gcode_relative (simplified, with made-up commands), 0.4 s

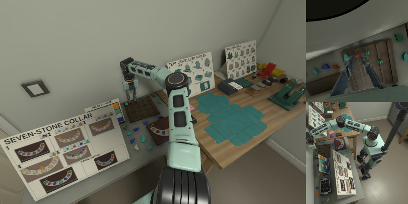R 694 -115 920, 10 -1 -100, -10 -99 0, 27. Base. Head -29 43. Camera -7 95 1557, 64 -35 -68, -48 -88 0

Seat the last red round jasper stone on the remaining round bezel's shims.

G91 G1 X3.2 Y0.1 Z-5.2 A-0.1 B-0.1 C-0.5 S27.1
